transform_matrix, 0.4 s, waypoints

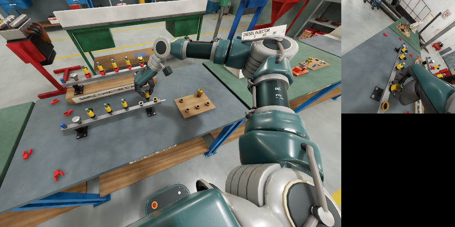R 549 -75 161, 4 0 -100, 10 100 0, 12, tips 15 31 124, 24 58 125, 6 59 125, -10 42 56, -22 42 51. Base. Camera 123 -32 553, 55 -22 -80, -37 -93 0
matrix: -0.995 0.096 0.040 0.549 0.096 0.995 0.000 -0.075 -0.039 0.004 -0.999 0.161; gripper: 0.012; thumb: 0.015 0.031 0.124; index: 0.024 0.058 0.125; middle: 0.006 0.059 0.125; ring: -0.010 0.042 0.056; little: -0.022 0.042 0.051
base: 0.000 0.000 0.000

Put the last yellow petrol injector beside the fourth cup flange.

matrix: -0.964 -0.265 -0.007 0.564 -0.265 0.964 -0.009 -0.038 0.009 -0.007 -1.000 0.158; gripper: 0.000; thumb: 0.017 0.058 0.114; index: 0.021 0.045 0.120; middle: 0.005 0.045 0.118; ring: -0.010 0.043 0.056
